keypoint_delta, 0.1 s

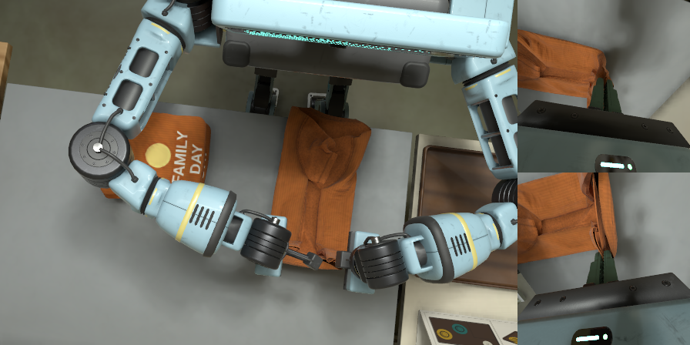R 39 1069 -34, 11 99 -6, -13 -5 -99, 4. L 186 1069 -62, -13 99 -3, -13 -5 -99, 4. Base. Camera 2002, 0 99 11, 100 0 0

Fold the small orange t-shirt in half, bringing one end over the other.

R502494513500501495499498486 L502494514499498485502501494 B500500500
